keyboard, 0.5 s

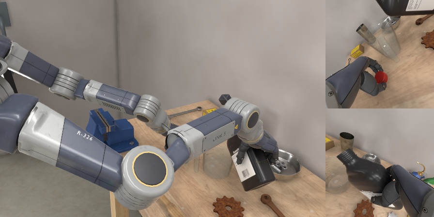R 281 548 694, -7 98 18, 93 -1 38, 50, tips 15 8 125, 21 73 126, 4 73 125, -12 73 121, -28 72 109. L 71 651 828, -1 100 0, -83 -1 -55, 30, tips 15 -23 124, 24 -69 125, 5 -69 125, -10 -42 56, -22 -41 51. Camera 1599, 2 49 87, 100 -4 0

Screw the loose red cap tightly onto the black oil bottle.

R> d2 r5 s3 k3 q1 l1 x15 L> d1 x15
